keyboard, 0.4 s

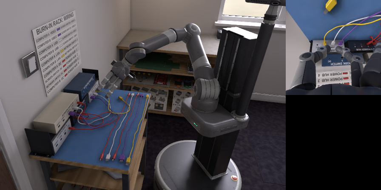R -190 661 1175, -62 78 0, -12 -9 -99, 14, tips 0 -20 176, 30 124 157, 0 17 177, -30 124 157. Base. Camera 756, 1 52 85, 100 -3 0

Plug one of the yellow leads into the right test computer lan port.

> a34 f35 s3 k1 j5 z2
